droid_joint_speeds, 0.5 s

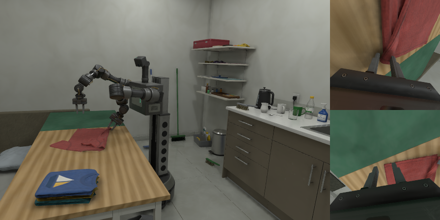R joints 120 5 -129 76 -61 37 93, 608 -122 142, 0 0 -100, -93 38 0, 38. L joints 101 12 -117 142 -62 -47 83, 403 58 25, 44 -37 -82, 63 -53 57, 30. Torso joints 626. Base. Camera 998 1833 592, -53 -82 -21, -84 53 4

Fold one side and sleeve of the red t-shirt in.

[0.00, 0.00, 0.00, 0.00, 0.00, 0.00, 0.00, 0.65, -0.03, 0.00, 0.00, -0.02, 0.00, -0.09, -0.03, 0.73, 0.000, 0.000, 0.000, 0.000]
